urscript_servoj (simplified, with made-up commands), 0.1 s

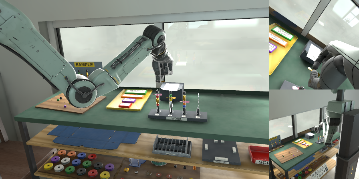R joints 42 28 96 24 -90 -32, 610 -339 155, 5 0 -100, 100 -5 5, 0, tips 22 44 129, 25 66 131, 8 53 81, -13 49 72. Torso joints 672. Base. Camera -364 -591 466, 88 35 -32, 35 -94 -6
servoj([0.7303, 0.4802, 1.6670, 0.4205, -1.5702, -0.5532])
rq_move(255)
set_thumb([0.022, 0.044, 0.129])
set_index([0.025, 0.066, 0.131])
set_middle([0.008, 0.053, 0.081])
set_ring([-0.013, 0.049, 0.072])
set_torso([0.672])
set_base([0.000, 0.000, 0.0000])

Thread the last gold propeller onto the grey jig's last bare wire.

servoj([0.8134, 0.5591, 1.5333, 0.4795, -1.5639, -0.6697])
set_thumb([0.023, 0.047, 0.128])
set_index([0.026, 0.064, 0.130])
set_middle([0.008, 0.053, 0.080])
set_base([0.000, 0.000, -0.0002])
